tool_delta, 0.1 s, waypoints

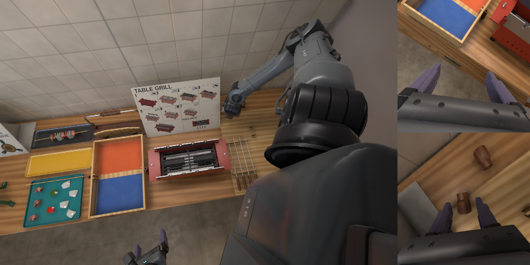R 180 882 467, 12 93 36, 95 -1 -30, 50. L -180 751 -145, -24 84 49, 85 -6 52, 94. Base. Head -69 69. Camera 933, 0 93 36, 100 0 0

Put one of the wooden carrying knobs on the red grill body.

R495500512501497499500 L500500500 B500499500 E501500
